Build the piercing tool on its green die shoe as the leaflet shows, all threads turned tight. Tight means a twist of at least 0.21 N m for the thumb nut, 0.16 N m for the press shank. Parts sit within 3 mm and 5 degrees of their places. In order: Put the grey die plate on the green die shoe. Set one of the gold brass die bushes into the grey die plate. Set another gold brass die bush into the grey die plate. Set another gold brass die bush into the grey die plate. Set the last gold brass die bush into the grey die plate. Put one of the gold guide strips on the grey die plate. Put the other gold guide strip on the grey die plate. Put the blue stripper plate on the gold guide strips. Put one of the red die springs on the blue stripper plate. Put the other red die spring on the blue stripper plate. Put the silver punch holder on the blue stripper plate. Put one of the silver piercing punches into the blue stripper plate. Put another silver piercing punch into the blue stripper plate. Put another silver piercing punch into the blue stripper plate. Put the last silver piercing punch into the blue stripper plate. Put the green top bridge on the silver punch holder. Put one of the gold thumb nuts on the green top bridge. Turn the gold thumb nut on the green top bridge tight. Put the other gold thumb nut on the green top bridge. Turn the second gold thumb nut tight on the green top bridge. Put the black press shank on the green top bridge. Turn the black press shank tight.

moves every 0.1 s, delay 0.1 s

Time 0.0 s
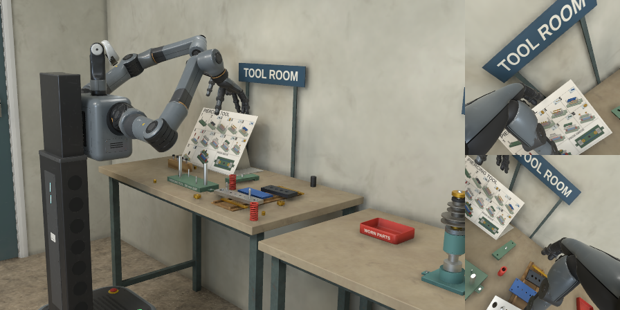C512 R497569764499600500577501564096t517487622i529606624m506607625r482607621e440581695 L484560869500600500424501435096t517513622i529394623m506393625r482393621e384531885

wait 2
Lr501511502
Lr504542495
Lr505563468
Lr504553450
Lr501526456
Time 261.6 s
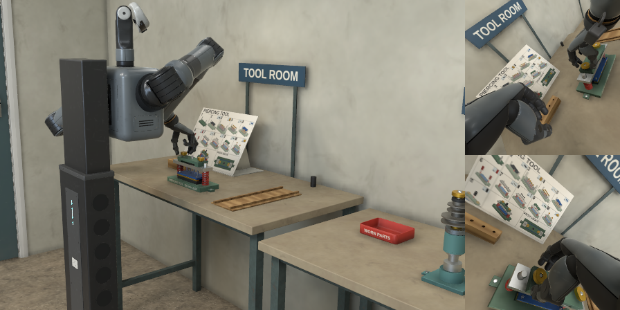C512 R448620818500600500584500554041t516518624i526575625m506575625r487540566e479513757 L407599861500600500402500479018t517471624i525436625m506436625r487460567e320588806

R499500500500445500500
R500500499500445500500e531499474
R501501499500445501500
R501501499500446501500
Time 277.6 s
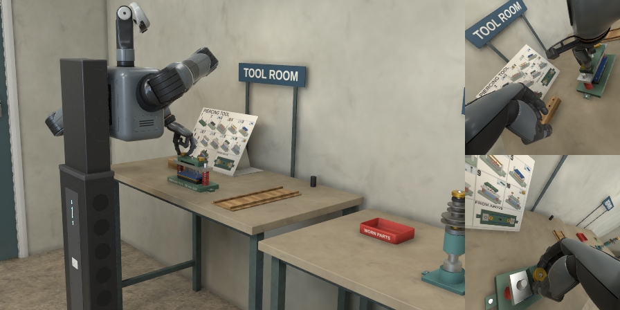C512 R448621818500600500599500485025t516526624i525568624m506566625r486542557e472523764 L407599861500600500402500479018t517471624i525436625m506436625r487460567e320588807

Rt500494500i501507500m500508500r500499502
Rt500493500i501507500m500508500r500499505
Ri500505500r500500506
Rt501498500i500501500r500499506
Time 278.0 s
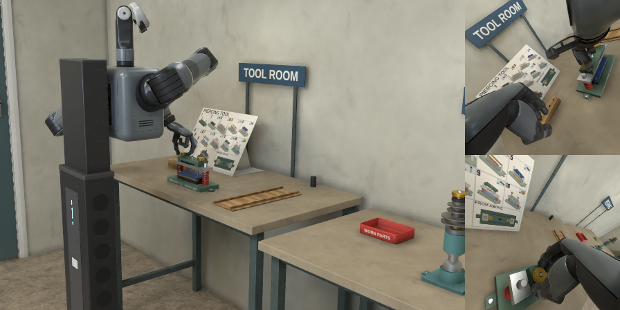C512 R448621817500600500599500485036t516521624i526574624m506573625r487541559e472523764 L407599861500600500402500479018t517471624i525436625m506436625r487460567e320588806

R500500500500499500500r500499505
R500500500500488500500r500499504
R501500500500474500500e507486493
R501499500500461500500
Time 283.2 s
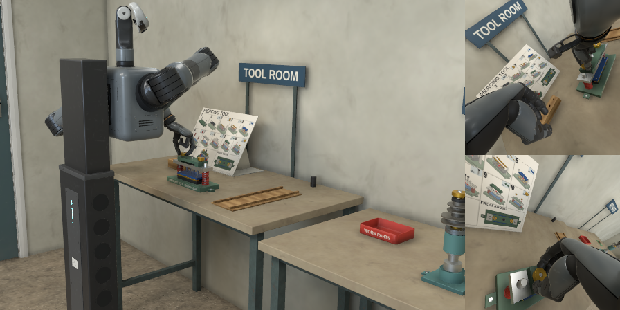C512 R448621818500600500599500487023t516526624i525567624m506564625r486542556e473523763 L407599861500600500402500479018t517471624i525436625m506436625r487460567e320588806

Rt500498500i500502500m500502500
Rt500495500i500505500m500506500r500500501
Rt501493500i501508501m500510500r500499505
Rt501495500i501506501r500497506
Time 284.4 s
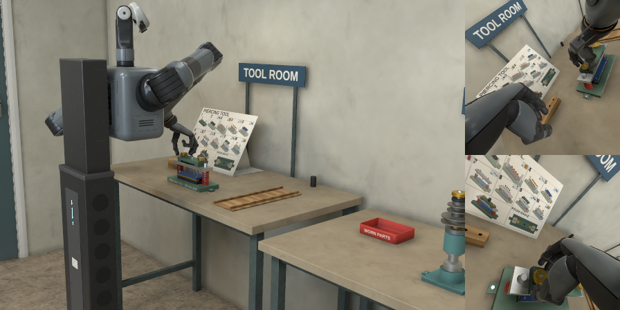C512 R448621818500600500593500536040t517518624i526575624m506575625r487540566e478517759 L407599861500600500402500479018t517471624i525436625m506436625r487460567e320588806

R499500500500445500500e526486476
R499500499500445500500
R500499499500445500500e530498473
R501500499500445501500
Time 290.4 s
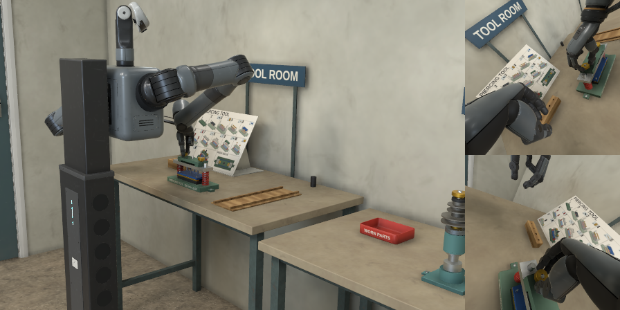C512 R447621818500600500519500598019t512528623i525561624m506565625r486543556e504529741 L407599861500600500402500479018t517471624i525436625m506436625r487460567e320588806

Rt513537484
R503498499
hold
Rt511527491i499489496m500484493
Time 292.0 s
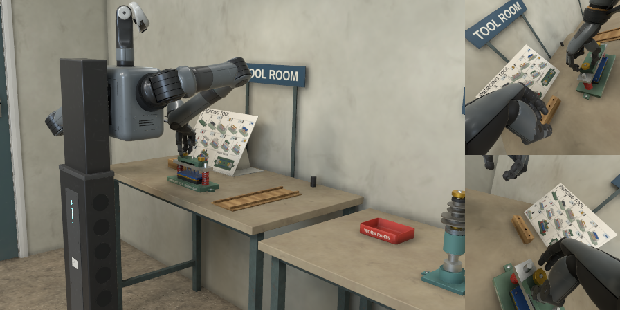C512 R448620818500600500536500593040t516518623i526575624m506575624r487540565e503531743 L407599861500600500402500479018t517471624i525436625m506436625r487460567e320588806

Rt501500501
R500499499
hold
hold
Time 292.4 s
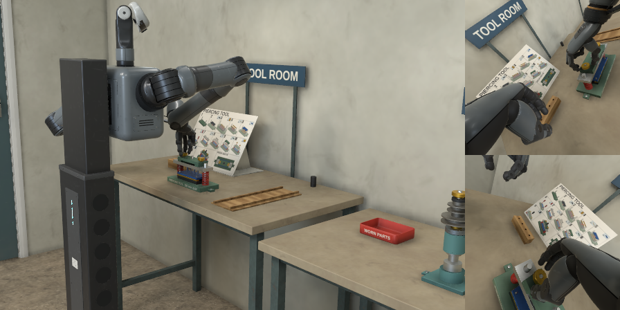C512 R448620818500600500535500594040t517519624i526575624m506575624r487540566e503530743 L407599861500600500402500479018t517471624i525436625m506436625r487460567e320588806

R500498500
R501487500
R505476499t500503500i500498500m500497500
R522476497500502500500t500505499i500499500m500498500e508480482
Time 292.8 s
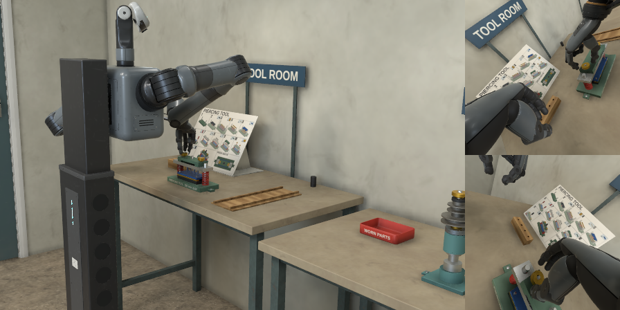C512 R448617818500600500535500594040t517519624i526575624m506575624r487540566e503529742 L407599861500600500402500479018t517471624i525436625m506436625r487460567e320588806

R539483495500504500500t501517496i499493499m500493498r500500498e513484474
R549494494500506500500t500502500i500497500m500498500r500500501e516492470
R553503493500506500500t501511498i500494499m500494499r500500499e516499470
R554506493500506500500t499494502i500501501m500501501r500500501e514502472
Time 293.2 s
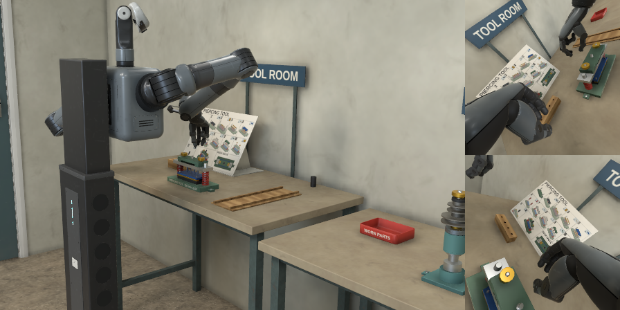C512 R465611816500600500541500591025t517528622i526570624m506570624r487540566e508522732 L407599861500600500402500479018t517471624i525436625m506436625r487460567e320588806

R554506493500506500500e512501473
R553506493500506500500t499493501e510502475
R554507494500505500500e508503477
R554507494500505500500e506502480
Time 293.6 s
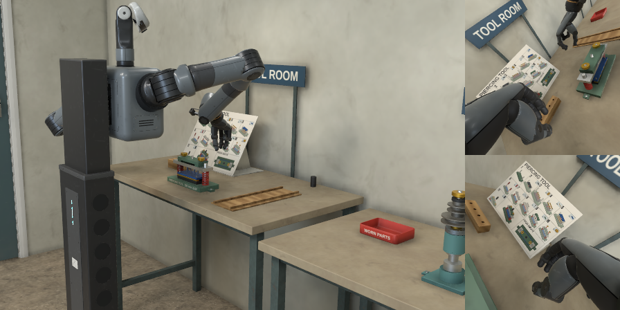C512 R489614813500600500549500587030t517524624i526571625m506570624r487540566e514523720 L407599861500600500402500479018t517471624i525436625m506436625r487460567e320588806

R554506493500506500500
R554506493500506500500
R553506493500506500500
R553506493500506499500e502502492
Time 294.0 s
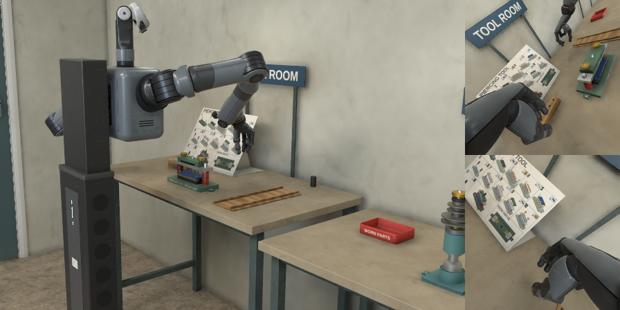C512 R513617810499600500556501583031t516523623i526571625m506570624r487540566e516525712 L407599861500600500402500479018t517471624i525436625m506436625r487460567e320589807

R554506493500506499500
R553506494500506500500
R553506493500506500500
R554506493501506500500e501506502
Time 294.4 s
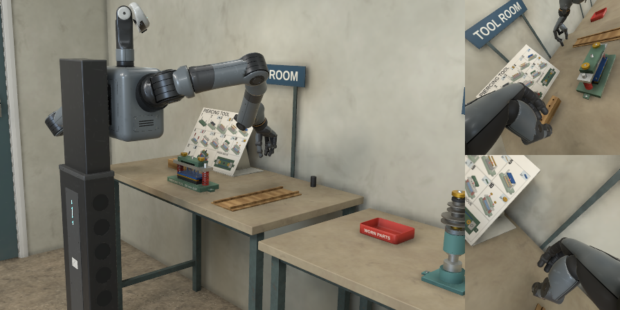C512 R536620808500600499564501577031t516523623i526571625m506570624r487540566e517526709 L407599861500600500402500479018t517471624i525436625m506436625r487460567e320588806

R554506493501506500500e500505506
R553506494500506499500
R553506494500506499500
R553506494500506499500
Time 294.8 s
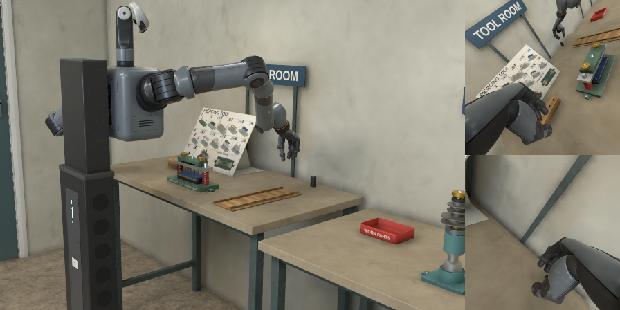C512 R560623805500600500570501571031t516523623i526571625m506570624r487540566e517529711 L407599861500600500402500479018t517471624i525436625m506436625r487460567e320588806

R553507493500506499500
R551510494500505499500
R545515495500505500500
R528519496
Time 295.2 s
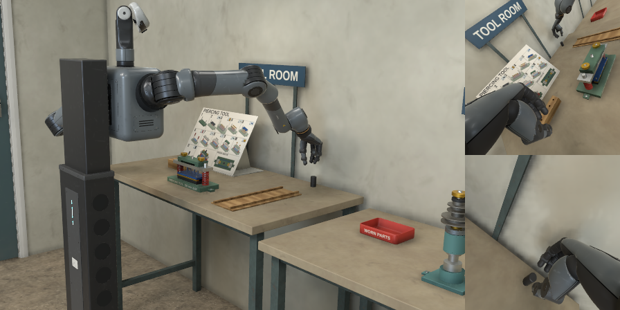C512 R583627802500600500576500565031t516523623i526571625m506570624r487540566e516537719 L407599861500600500402500479018t517471624i525436625m506436625r487460567e320588806

R511519498
R503512500500501499500
R501505500
R500502500
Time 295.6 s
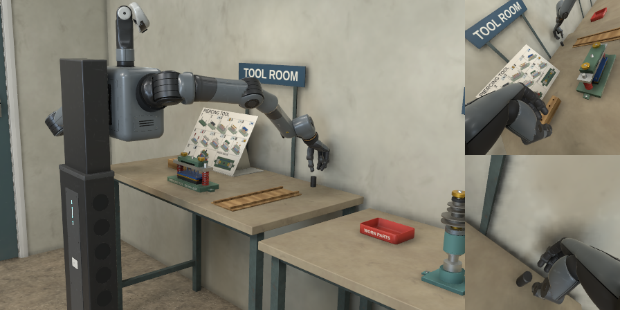C512 R588633802499600500577500563031t516523623i526571625m506570624r487540566e514547724 L407599861500600500402500479018t517471624i525436625m506436625r487460567e320588806

hold
hold
hold
R497506504
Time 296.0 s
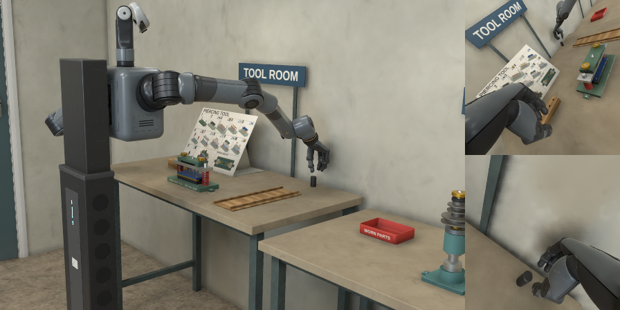C512 R588634802500600500577500563031t516523623i526571625m506570624r487540566e514548724 L407599861500600500402500479018t517471624i525436625m506436625r487460567e320588806

R495512508
R495516508
R497517506t500502500i500496500m500498500
R499515503t500505500i499494500m500495500
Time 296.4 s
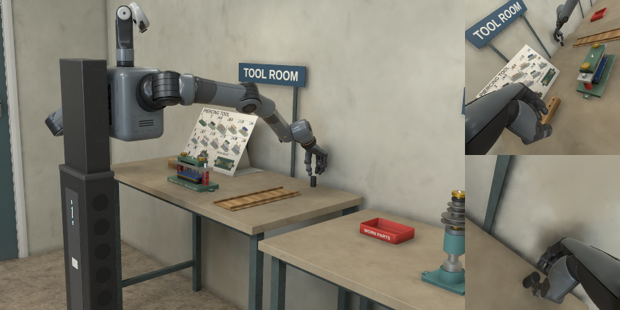C512 R586639804500600500577500563031t516523623i526571625m506570624r487540566e512552727 L407599861500600500402500479018t517471624i525436625m506436625r487460567e320588806

R500512500500500499500
R500508499t500504500i499494500m500495500
R500505499t500498500i499494500m500495500
R500503500i499494500m500495500
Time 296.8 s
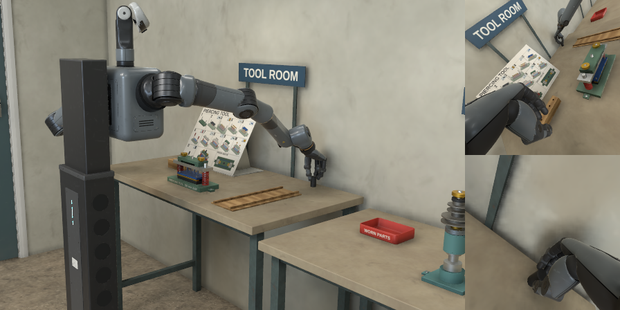C512 R586644805500600500577500563021t517527623i525564625m506565624r487540566e510557730 L407599861500600500402500479018t517471624i525436625m506436625r487460567e320588806

Ri500499499m500495500
R500501500m500495500
Rt501507499i500495499m500499499
Rt502517496i499490498m500496497r500500498
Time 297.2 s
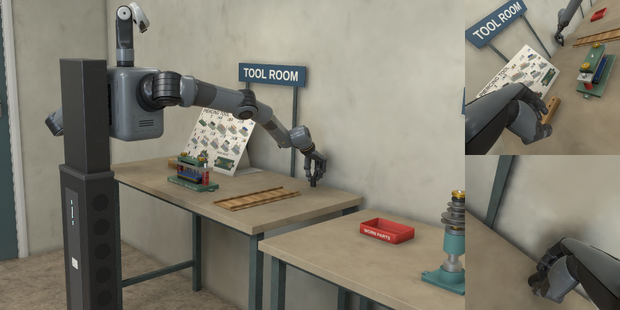C512 R586644805500600500577500563020t516524623i525562624m506560625r487540566e510558730 L407599861500600500402500479018t517471624i525436625m506436625r487460567e320588806

Rm500495497r500500497
Rt501517496i499490497m500493497
Rt502517495i499489496r500500497
Rr500500497
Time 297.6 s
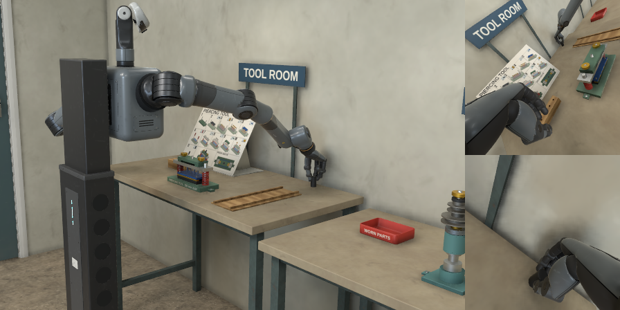C512 R586644805500600500577500563017t516527623i525560625m506561624r487540564e510558730 L407599861500600500402500479018t517471624i525436625m506436625r487460567e320588806

hold
Rt503517495m500492497r500500497
R500498500
R500493500e503491501
R499483500500499500500i499489496r500501498
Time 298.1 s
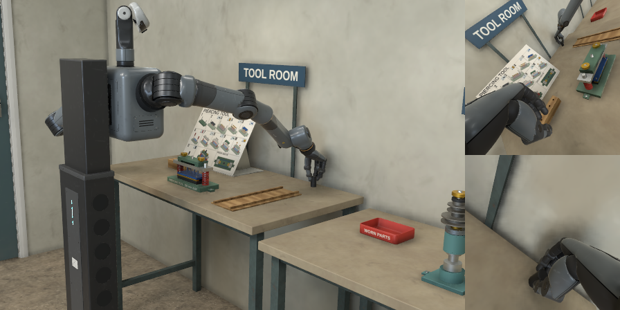C512 R586644805500600500577500563016t516527623i525560625m506560624r487540560e510558730 L407599861500600500402500479018t517471624i525436625m506436625r487460567e320588806

R496473500500497500500t503519494i499488495
R486469500500489500500t503522493i499487495m500491496r500501498
R474469500500480500500t503524492i499486494m500490495r500501499
R461476499500470501500r500501499
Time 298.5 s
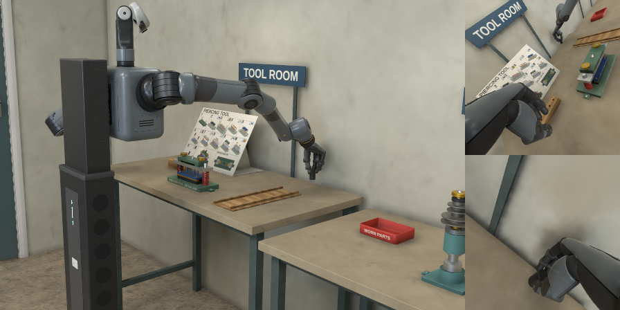C512 R583635805501600500572500569016t516528623i525560625m506560624r487541558e514547725 L407599861500600500402500479018t517471624i525436625m506436625r487460567e320588806

R451483500499463501500r500501499
R447486501499460500500r500501499
R447486501500458500500e505504475
R447486500500458500500e504507482
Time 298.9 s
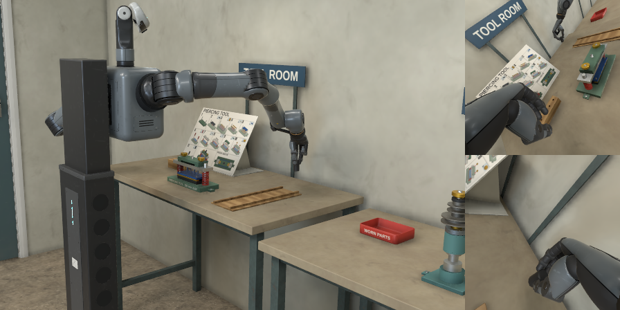C512 R564626805501600499530501596016t516528623i525560624m506560624r486542556e518539711 L407599861500600500402500479018t517471624i525436625m506436625r487460567e320588806

R446486501500458501500e502510489
R446486501500458501500e501508497
R446487500499458501500e500507503
R446486501499458501500e499506509
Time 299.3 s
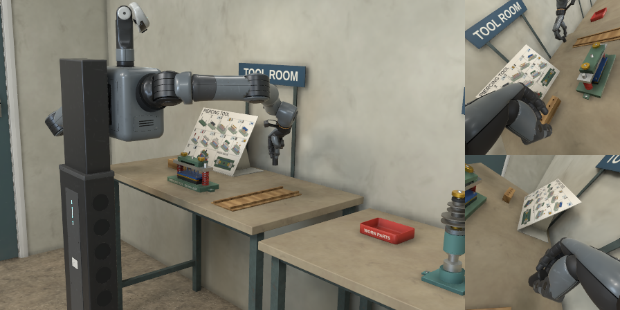C512 R541621805501600500468500595016t516528623i525560624m506560624r486543556e519542705 L407599861500600500402500479018t517471624i525436625m506436625r487460567e320588806

R446487501499458501500e498504515
R446486501499457501500e497501520
R446486501499457501500e495502525
R446486501500458501500e494500526
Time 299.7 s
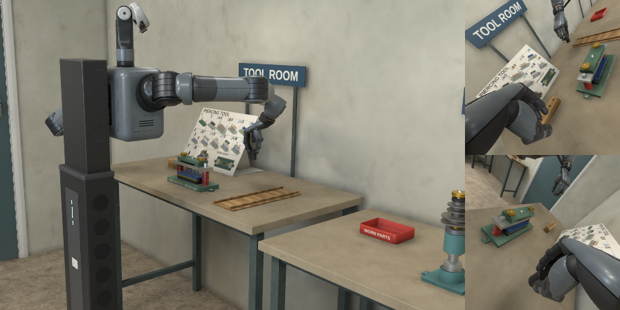C512 R518615805501600500418501557016t516528623i525560624m506560624r486543556e518543711 L407599861500600500402500479018t517471624i525436625m506436625r487460567e320588807

R445487501500458501500e492499529
R445487501499458501500e490497533
R446487501499459500500
R446486501499459500500
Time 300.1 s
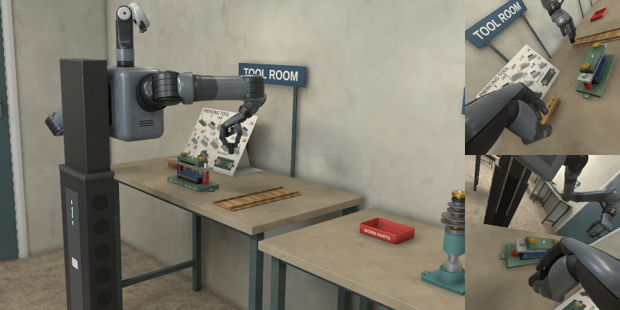C512 R495609805500600500400500498016t516528623i525560624m506560624r486543556e515542723 L407599861500600500402500479018t517471624i525436625m506436625r487460567e320588807

R446486500499458500500
R448487500499460500500e479495537
R451490500499463500500e477494535
R459499500499468500500e478500530
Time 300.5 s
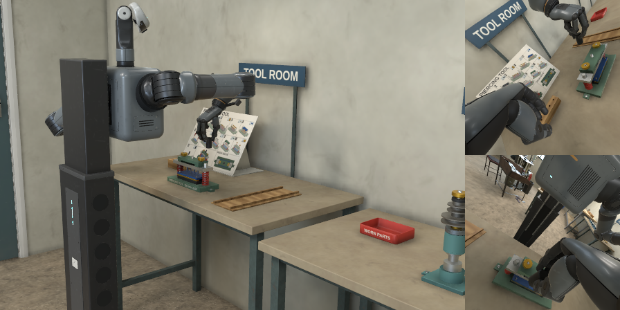C512 R472603805501600500420501440016t516528623i525560624m506560624r486543556e507541738 L407599861500600500402500479018t517471624i525436625m506436625r487460567e320588807

R470510500500476501500e482505521
R484517500500487501500e489508512
R495518500500496500500e495508505
R500512499
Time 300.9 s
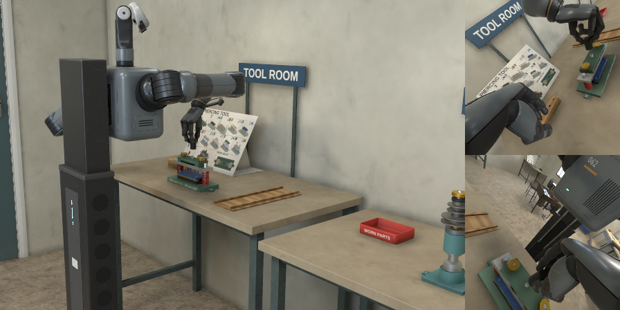C512 R458606805500600500447500415016t516528623i525560624m506560624r486543556e499543748 L407599861500600500402500479018t517471624i525436625m506436625r487460567e320588806

R500505499
hold
R500500500
hold
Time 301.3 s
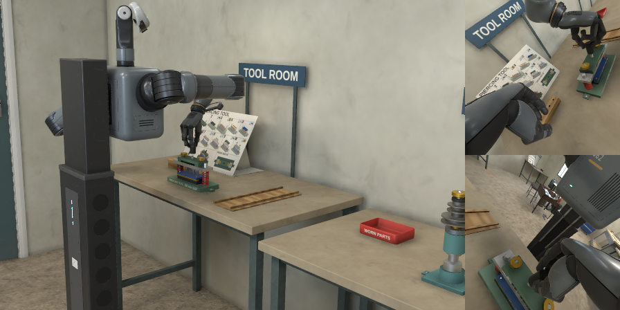C512 R458609805500600500447500415016t516528623i525560624m506560624r486543556e499544748 L407599861500600500402500479018t517471624i525436625m506436625r487460567e320588806

Rt505524492i499485495
hold
hold
hold
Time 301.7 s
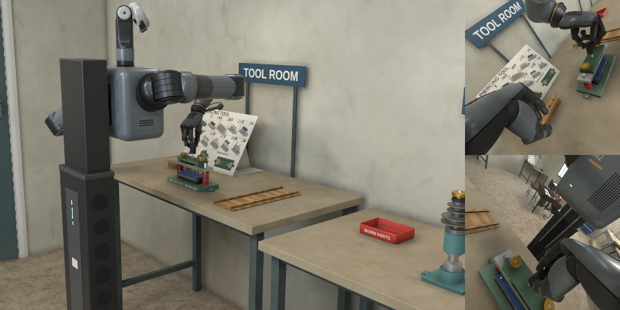C512 R458610805500600500447500415016t517528623i525560625m506560624r486543556e499544748 L407599861500600500402500479018t517471624i525436625m506436625r487460567e320588806

hold
R499503500
R499506500
R499507500
R500506500
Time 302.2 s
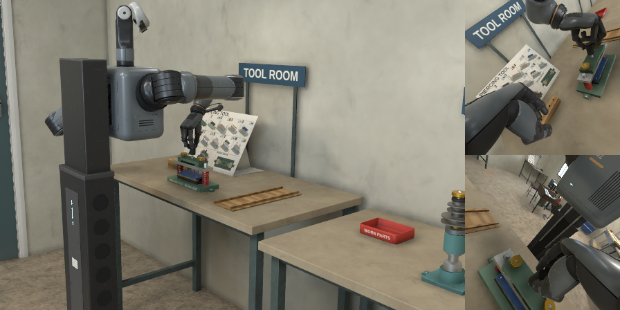C512 R458611805500600500447500415016t517528623i525560625m506560624r486543556e499545748 L407599861500600500402500479018t517471624i525436625m506436625r487460567e320588806

hold
hold
hold
hold
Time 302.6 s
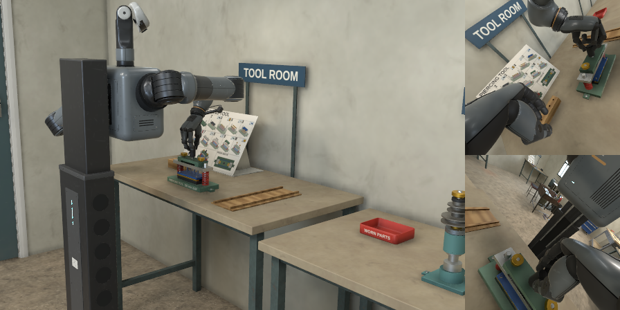C512 R458613805500600500447500415016t517528623i525560625m506560624r486543556e499546748 L407599861500600500402500479018t517471624i525436625m506436625r487460567e320588806

Rt503524492i499484493m500491496
hold
R500500499t503522493i499485494m500492497
R500502500t503519494i499487495m500494497
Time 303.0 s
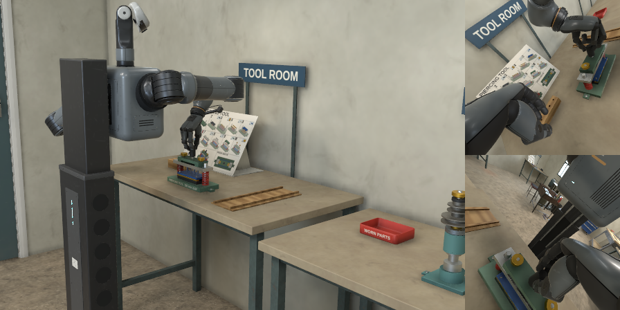C512 R458613805500600500447500415016t516528623i525559625m506560624r486543556e499546748 L407599861500600500402500479018t517471624i525436625m506436625r487460567e320588806

R500504500t503517496i499488496m500494498
R500503500t503515496i499489496m500495498
R500502500500502500500t503514496
R500501500500511500500i499490496m500496498
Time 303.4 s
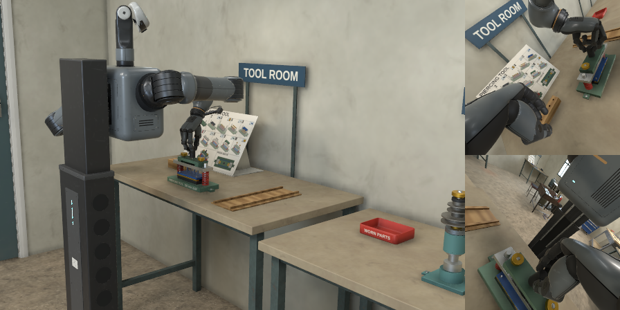C512 R458613805500600500447500415016t516527623i525560625m506560624r486543556e498547748 L407599861500600500402500479018t517471624i525436625m506436625r487460567e320588806

R499499500501523500500t502513497e512500487
R499499500501538500500i499490497e520498477
R499499500501548501500t502513497m500497499
R499499500500552501500t502512497i499490497e526494462
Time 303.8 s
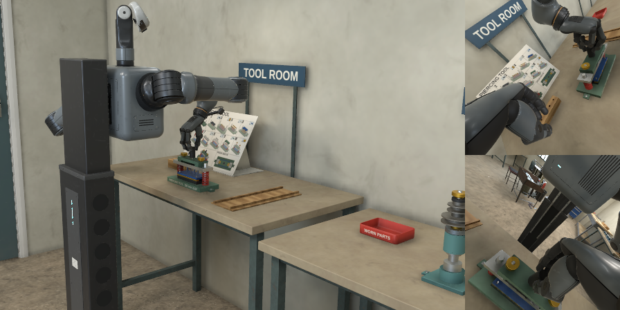C512 R457614805501600500422501438017t516527623i525560625m506560624r486543556e504546743 L407599861500600500402500479018t517471624i525436625m506436625r487460567e320588806

R499499501500553501500
R500500501501554501500
R500500501501552501500e515477465
R500499501501542501500
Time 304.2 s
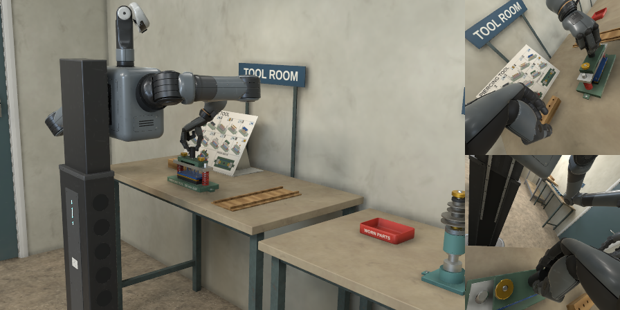C512 R457614805501600500401501513017t516527623i525560625m506561624r486543556e514543726 L407599861500600500402500479018t517471624i525436625m506436625r487460567e320588806

R499499501501532500500e500462490
R499499501501527500500e492450501
R500499502501526500500e487450506
R500498501500525501500
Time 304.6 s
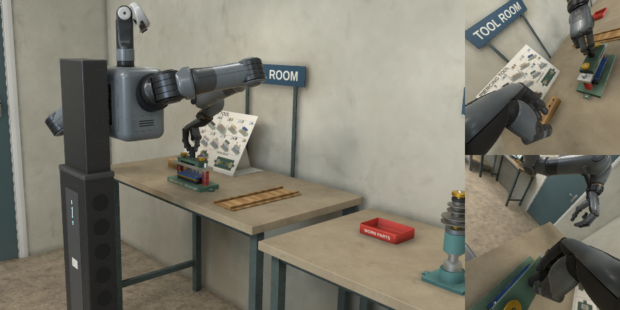C512 R457614805501600500422501562017t516527623i525559625m506561624r486543556e514526721 L407599861500600500402500479018t517471624i525436625m506436625r487460567e320588806

R499499500500523501500
R499499500501522501500
R500499500501522501500
R500500500500526500500
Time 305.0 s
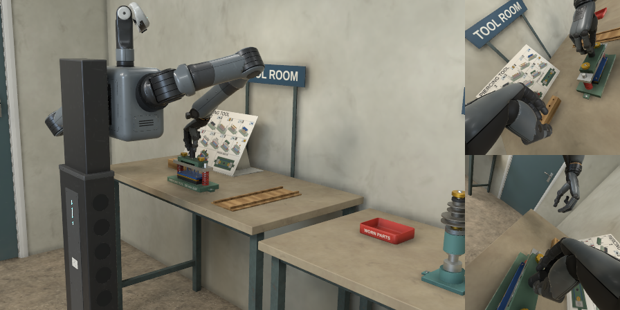C512 R457614806500600500448500585017t515527623i525559625m506561624r486543556e514523718 L407599861500600500402500479018t517471624i525436625m506436625r487460567e320588806

R500500500500538500500
R500500500500549500500e502537506
R501500500501554500500t505512498
R501500500501555500500e489527532
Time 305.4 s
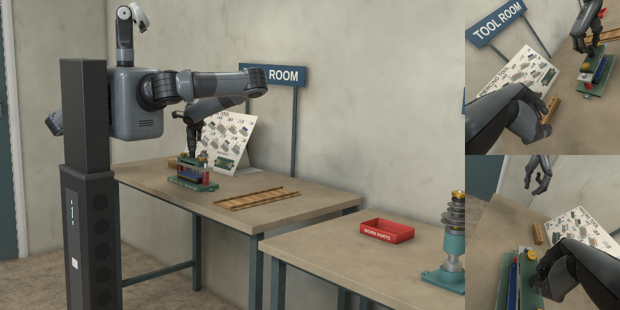C512 R457614806500600499499501600017t515527623i525559625m506561625r486543556e517539717 L407599861500600500402500479018t517471624i525436625m506436625r487460567e320588806

R501500500500555500500
R501500499500554500500e478522542
R501500499499554500500e475516542
R500500499499554500500e472496544
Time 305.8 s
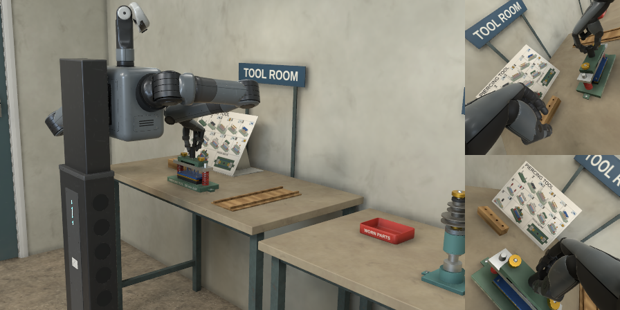C512 R458613806499600501572500569017t517527624i525560625m506561624r486543556e511550731 L407599861500600500402500479018t517471624i525436625m506436625r487460567e320588806

R500500498499554500500e471478542
R500499498499547499500e473471535
R499499498499527499500
R499499499499509500500
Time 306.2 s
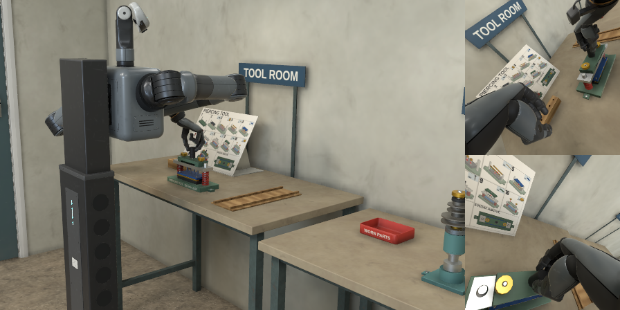C512 R458614806500600501600500500017t517527624i525560625m506561624r486543556e499543748 L407599861500600500402500479018t517471624i525436625m506436625r487460567e320589807

Rt502511497
hold
hold
R499500499t501511497i499491497m500497499
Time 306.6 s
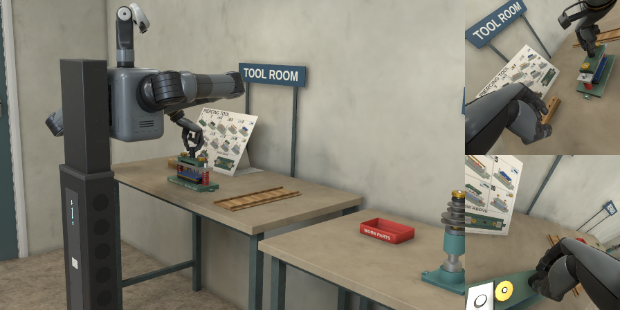C512 R458614806500600501600500492017t517527624i525560625m506561624r486543556e498543749 L407599861500600500402500479018t517471624i525436625m506436625r487460567e320589807

Rt501505499i500496499m500499500
Rt500499500i500501500m500501500
Rt500499500
Rt500498500i500501500m500502500
Rt500498500i500502500m500502500
Rt500496500i500503500m500504500
Rt500493500i501512499m500509500r500498504
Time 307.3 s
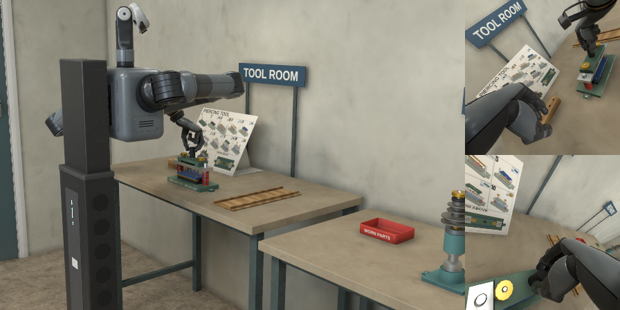C512 R458614806500600500600500492022t517525624i525563625m506563625r486543556e498543749 L407599861500600500402500479018t517471624i525436625m506436625r487460567e320589807

Rt500495500r500499505
Rt500499500i501507499m500506500r500500507
Rt500501500i500501500r500499506
Rr500499505
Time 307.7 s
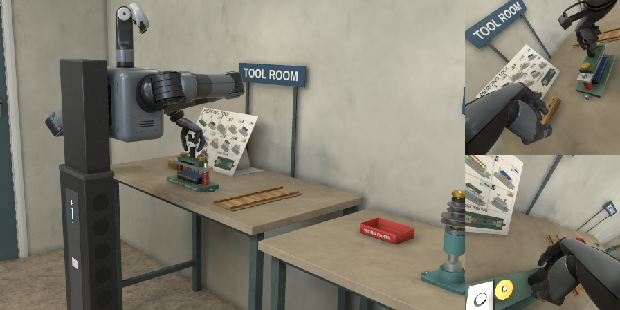C512 R458614806500600500600500492037t517520624i526574625m506572625r487542561e498543749 L407599861500600500402500479018t517471624i525436625m506436625r487460567e320589807

hold
hold
Rr500500501e499495502
R500500500500491500500e501481499
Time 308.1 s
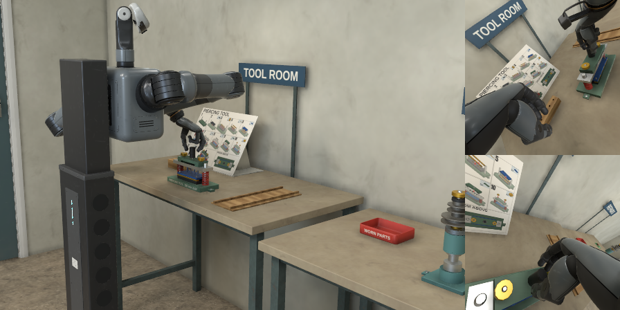C512 R458614806500600500600500492035t517521624i526573625m506572625r487541566e498543749 L407599861500600500402500479018t517471624i525436625m506436625r487460567e320589807

R500500501500477500500e505475494
R500500501500462500500
R500499500500450500500e519477474
R500499500500444500500
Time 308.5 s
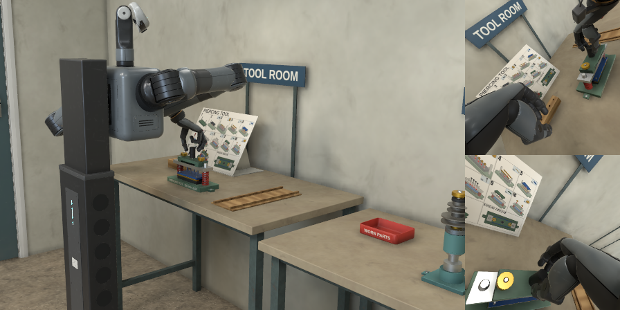C512 R458614806500600500597500525035t517521624i526573625m506572625r487541567e501534746 L407599861500600500402500479018t517471624i525436625m506436625r487460567e320588806

R499499500500442500500e522480461
R498500499500442500500
R498500499500442500500e517486460
R499500499500442500500
